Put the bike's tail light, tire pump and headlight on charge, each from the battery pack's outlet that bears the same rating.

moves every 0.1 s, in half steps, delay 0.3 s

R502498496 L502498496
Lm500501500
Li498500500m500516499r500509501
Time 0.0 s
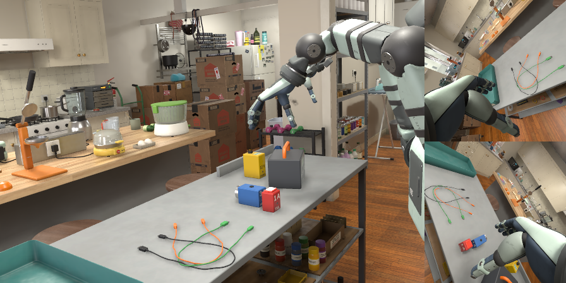C511 R572538593500600499404500527081t513490603i518589604m503590605r489590602e619500533 L533541501500600500596500473080t513510603i518411604m503411605r489410602e587502435

L502500499i497500500m500537488r500536496
Li496500500m501546468r502553473
R502498499 Li497500500m502534464r502542457
Lm501514474r502519463
hold
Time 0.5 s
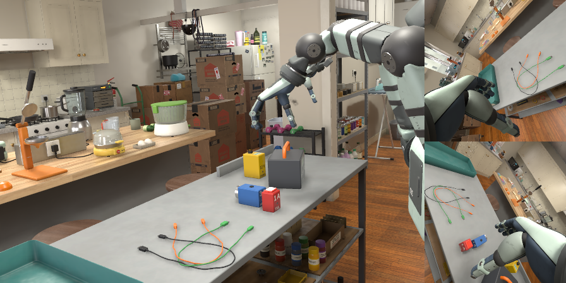C511 R572538593500600499404500527081t513490603i518589604m503590605r489590602e619500533 L533541501500600500596500473064t513510603i514411604m504456583r490458586e587502436

Lm500501494
Lr500499496
B501498499
B504492495
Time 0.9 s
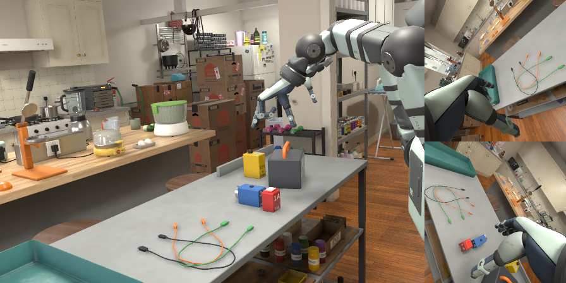C511 R572538593500600499404500527081t513490603i518589604m503590605r489590602e619500533 L533541501500600500596500473061t513511603i513411604m505463564r491467558e587502436

B507484489
B511475484
B514467480
B517460475
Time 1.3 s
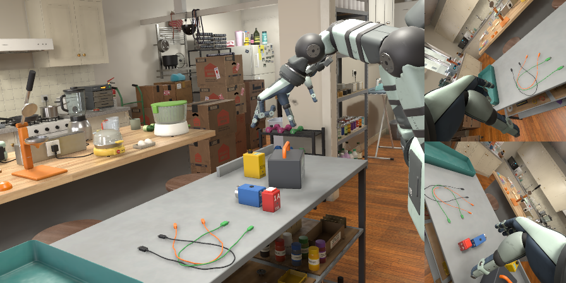C511 R574537599500600500404500529081t513490603i518589604m503590605r489590602e620500537 L533541507500600500596500471060t513511603i513411604m505464563r491466556e586502440

B519454471
B522449468
B523444465
B525440463
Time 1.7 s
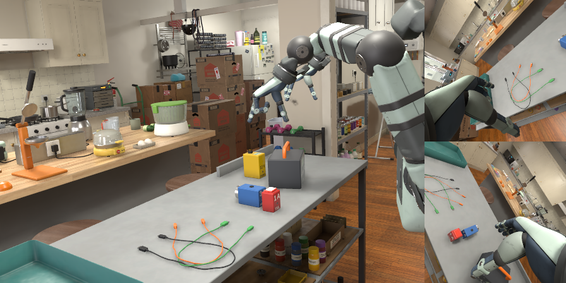C511 R580538621500600500406500535081t513490603i518589604m503590605r489590602e622500557 L534542533500600500593500465060t513511603i513411604m505464563r491466556e581502463

B526438461
B526437460
B526436460
B526437461
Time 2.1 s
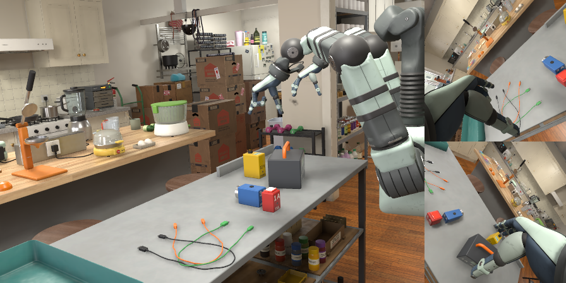C511 R597538660500600499412500547081t513490603i518589604m503590605r489590602e629500587 L539541578500600500588500453060t513511603i513411604m505464563r491466556e578502498

R504498495 B525439462
B524442464
B522447467
B520452470
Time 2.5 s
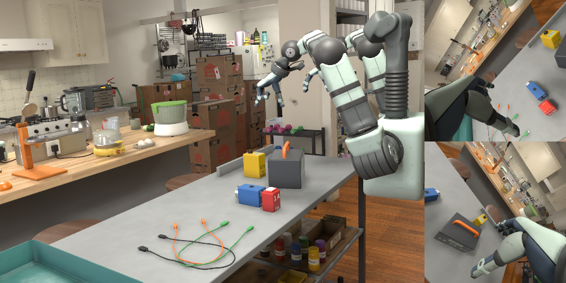C511 R614538691500600499417500556081t513490603i518589604m503590605r489590602e640500618 L549541615500600500583500444060t513511603i513411604m505464563r491466556e579502536

B518458473
B515464477
B512471482
B509479487
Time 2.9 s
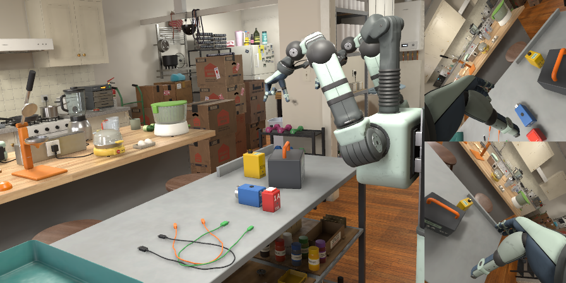C511 R633538716500600499423500563081t513490603i518589604m503590605r489590602e651500641 L560541647500600500577500436060t513511603i513411604m505464563r491466556e582502565

B506488492
hold
hold
hold
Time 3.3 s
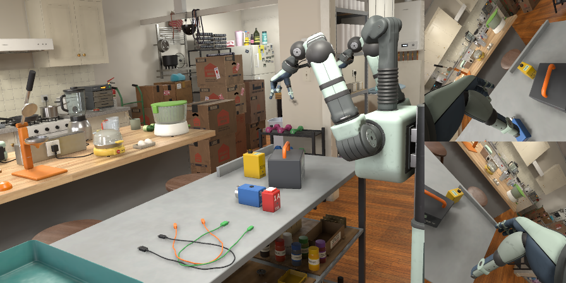C511 R642538727499600499426500567081t513490603i518589604m503590605r489590602e657500651 L567541662499600500574500433060t513511603i513411604m505464563r491466556e585502578

hold
hold
hold
hold
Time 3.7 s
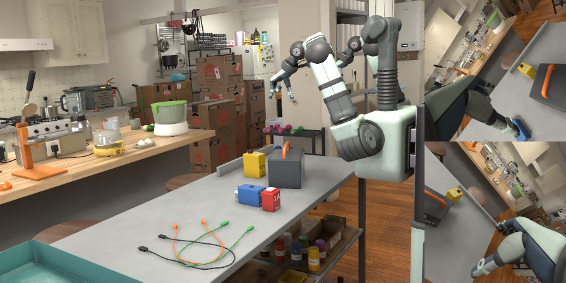C511 R641538726500600500425500567081t513490603i518589604m503590605r489590602e657500651 L566541660500600500574500433060t513511603i513411604m505464563r491466556e585502578

hold
L497500492
Rt500503501i500497501m500496500r500496500 L493504487502500499500t500496501i500503501
Rt500507501i500493501m500493500r500493500 L488510484t500495501i500504501m500500499
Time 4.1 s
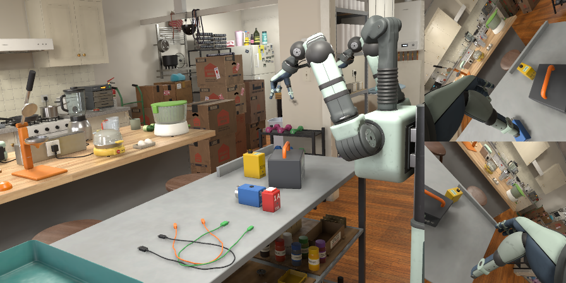C511 R641538727500600499426500567081t513490603i518589604m503590605r489590602e657500651 L566541661500600500574500433060t513511603i513411604m505464563r491466556e585502579

Rt500510501i500490501m500490500r500490500e512496496 L491506487502500499500t500480504i500519504m500500498r500500498
Rt500511500i500490500m500490500r500490500e525492487 Lt500499500i500502500m501500500r501500500
Rt500510500i500490500m500489500r500490500e531490485 Lm500500501
Rt500503500i500499500m500499500r500495500e526492488 L501500494m500500501r500500501
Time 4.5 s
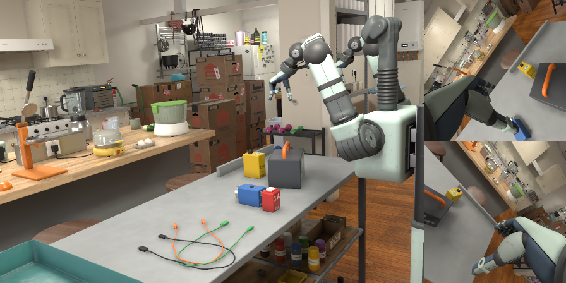C511 R641538727500600499425500567073t513497605i518581606m503583605r490583602e658500651 L564543659500600501574500433049t513503605i513419606m505464562r491466555e582502576

Rt501516500i500491500m500495500r500494500 L485514476503502498500
R498500497t500503500i500498500m500497500r500498500 L463530455507502493500
R485506489500498500500t500502500i500497500m500495500r500497500 L444542437510502490500
R469514481502496499500m500497500 L438548429510504490500
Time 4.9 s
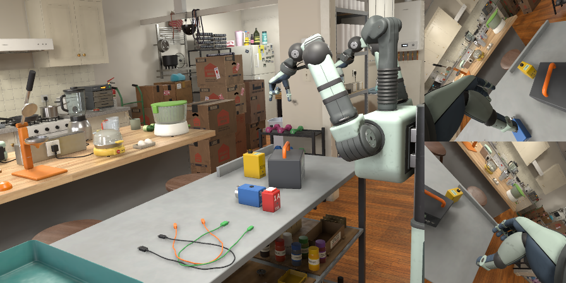C511 R642538727499600499425500567049t513511605i518571606m503574605r490572602e664498648 L562545656502600502574500433053t513506604i513416605m505464563r492466556e580503573

R454526471502492499500 L440548427510504490500
R441536466500488500500 L443548428510504490500
R431544463500486500500e447514482 L444550429510504490500
R426550460500484500500e449516478 L442550431510502490500
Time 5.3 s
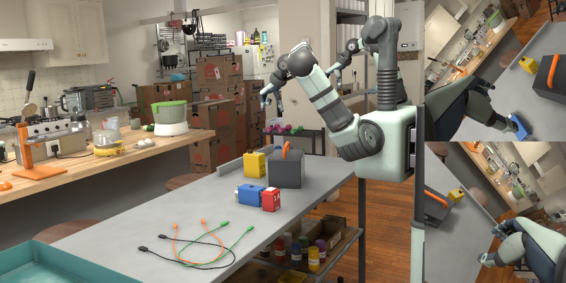C511 R635542724500600500423500564048t513509605i518570606m503570605r490570602e659499645 L551554643509599509572500431053t513506604i513416605m505464563r492466556e563510555

R423550459500484500500e467512475 L440550430510502490500
R423548459500486500500e485506476 L441550429509504491500
R425546458500486500500e496502481 L445548431509504491500
R425548458499484498500e500500490 L446546433510504490500
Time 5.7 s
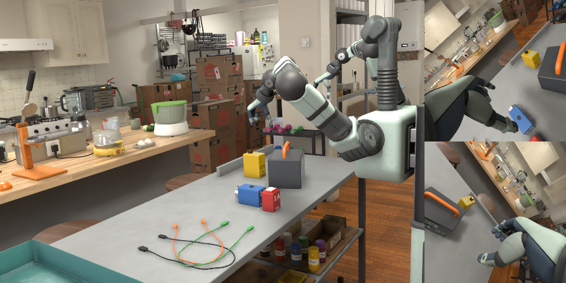C511 R616553714500600500416500554048t513509605i518570606m503570605r490570602e650502640 L536567626518597517570500429053t513506604i513416605m505464563r492466556e553525536

R423550459499484496500e500500500 L449544436509502491500
R422550460499484496500e490504507 L453540442507502493500
R423548462498484497500e486506515 L465530459505502494500
R423550462496486495500e488506524 L478520474505502496500
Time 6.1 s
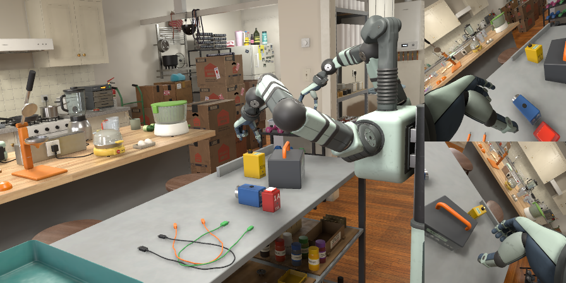C511 R599564705503600499410503543048t513509605i518570606m503570605r490570602e649502637 L525577612525594523569500427053t513506604i513416605m505464563r492466556e549543521

R430550464498486497500e490506530 L491510487
R439550467498488497500e489506533
R454546474500490497500e486508532
R470542482500494497500e487510527
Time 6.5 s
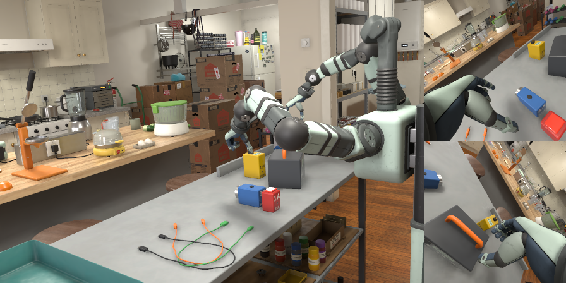C511 R584574698507600498406507534048t513509605i518570606m503570605r490570602e647503642 L520581607528593526568500427053t513506604i513416605m505464563r492466556e549551517

R486532491500496500500e491508521
R498520497e496504515
R504510499e499502508
hold
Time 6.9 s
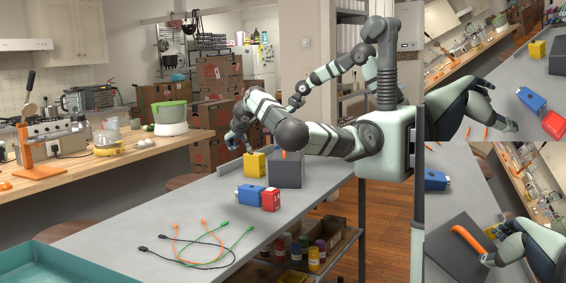C511 R576583694509600498405509529048t513509605i518570606m503570605r490570602e645505647 L520581607527593526568500427053t513506604i513416605m505464563r492466556e549551517

hold
hold
R503500500
hold
L507496500
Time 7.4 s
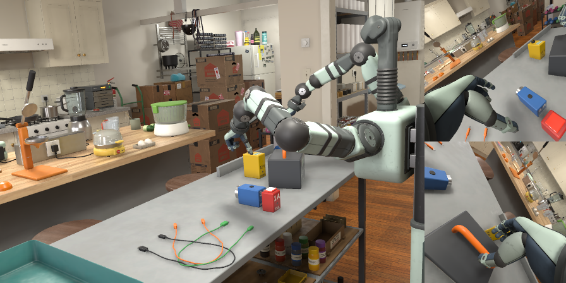C511 R576584694508600498405508529048t513509605i518570606m503570605r490570602e645505648 L520581607527593526568500427053t513506604i513416605m505464563r492466556e549551517

hold
hold
hold
R503510500m500498500r500499500
R502526499t500504500i500496500m500495500r500495500e493506515
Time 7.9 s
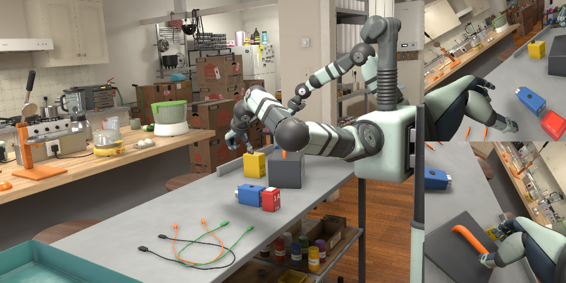C511 R576584694508600498405509529048t513509605i518570606m503570605r490570602e645505648 L520581607527593526568500427053t513506604i513416605m505464563r492466556e549551517

R502540499500502500500m500495500e492508523
R503546500i500496500m500495500r500495500e486510522
R504546499t500504500i500495500r500497500e482514516
R504540499t500505499i500496499r500498500e481514511
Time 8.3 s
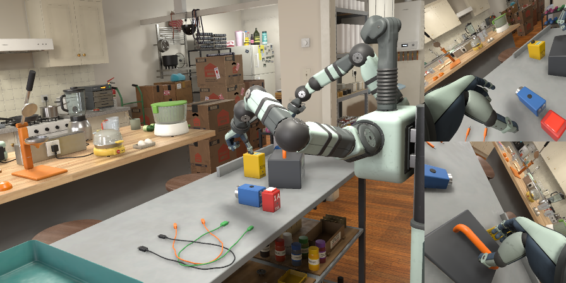C511 R576590693508600498405509530042t513512605i518567606m503566605r490566602e644506651 L520581607527593526568500427053t513506604i513416605m505464563r492466556e549551517

R503530498t501518496i500490498m500495499
R503520500t500501500i500499500m500499500
R503510500t499496501m500501500
hold
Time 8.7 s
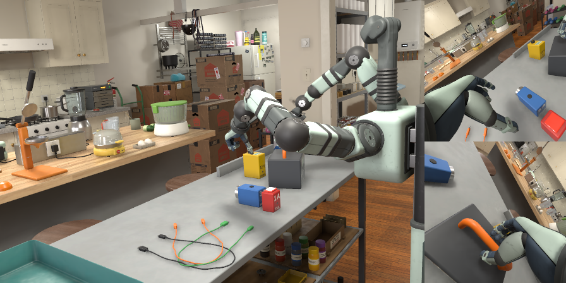C511 R575599693508600498405509530024t514523603i518559604m504561605r490563602e641508653 L520581607527593526568500427053t513506604i513416605m505464563r492466556e549551517

Ri500502500
hold
hold
hold
R504498499
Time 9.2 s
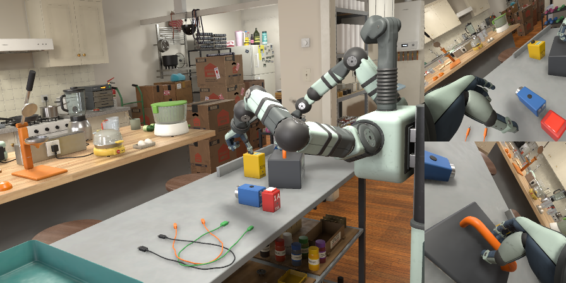C511 R576600693508600498405509530034t512516605i518563605m503563605r490563602e640509654 L520581607527593526568500427053t513506604i513416605m505464563r492466556e549551517

R506498501
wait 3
Rt500505500i500497500m500497500r500496500
Rt500506500i500495500m500495500r500495500
Rt500506500i500495500m500495500r500495500
Rt500505500i500495500m500495500r500495500
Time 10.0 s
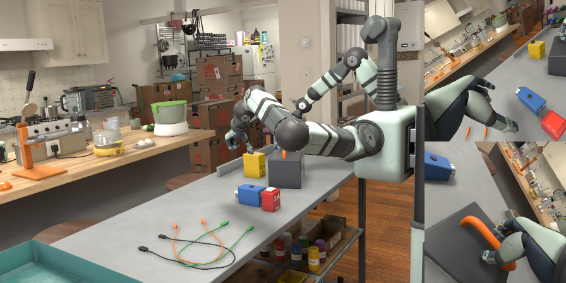C511 R576600694508600498405509530030t512519605i518561605m503561605r490561602e640508654 L520581607527593526568500427053t513506604i513416605m505464563r492466556e549551517

Rt500505500i500495500m500495500r500495500
Rt500505500i500495500m500495500r500495500
Rt500505500i500495500m500495500r500495500
Rt500505500i500495500m500495500r500495500
